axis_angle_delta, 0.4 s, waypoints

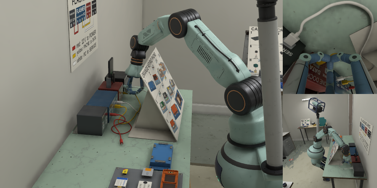R 442 -397 827, 13 15 -98, -45 89 8, 0, tips 0 -6 133, 6 6 133, -7 4 133. Base. Camera 178 1260 1472, 12 -93 -36, -99 -14 2

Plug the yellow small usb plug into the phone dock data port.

position: 0.9 0.0 0.0; rotation: -0.33 -0.57 0.75 0.4; gripper: 1.2; thumb: 0.0 1.6 -1.4; index: -1.9 -1.3 -2.1; middle: 2.3 -1.4 -2.3
base: 0.0 0.0 0.0
